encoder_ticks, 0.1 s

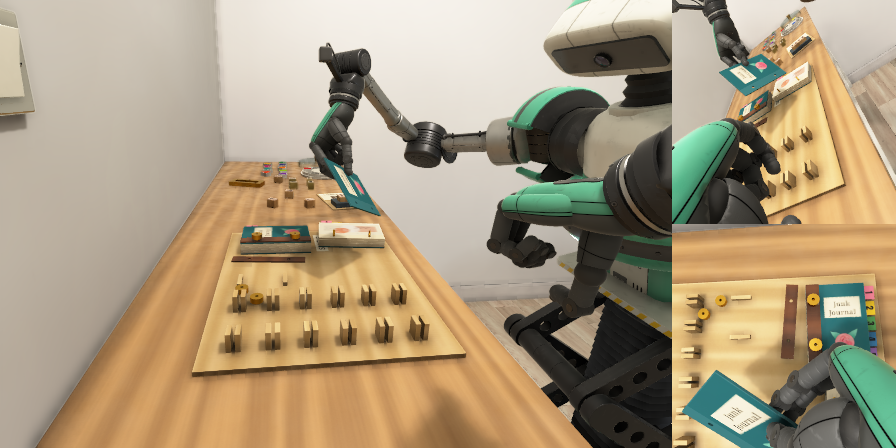R joints 84 51 -41 101 89 -102 79, 524 -168 184, -35 61 -71, 77 -24 -59, 0, tips 15 39 124, 23 52 125, 6 52 125, -10 43 56, -22 42 51. L joints 93 97 -67 124 139 -66 -56, 393 239 159, 5 -26 -97, -20 94 -26, 23, tips 17 -20 106, 17 -73 107, 6 -43 74, -10 -40 66, -21 -39 59. Torso joints 148. Base. Camera 626 559 330, -12 -94 -32, -99 11 3
2999,2626,1578,3195,3060,893,2947,0,15,39,124,23,52,125,6,52,125,-10,43,56,-22,42,51,3110,3153,1281,3458,3633,1296,1406,23,17,-20,106,17,-73,107,6,-43,74,-10,-40,66,-21,-39,59,148,0,0,2048

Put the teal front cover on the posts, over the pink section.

2949,2719,1605,3205,3130,904,2983,0,17,54,118,22,44,122,5,44,121,-11,43,55,-21,42,51,3109,3153,1280,3458,3632,1297,1406,24,16,-20,106,17,-73,107,6,-43,74,-10,-40,66,-21,-39,60,148,0,0,2048
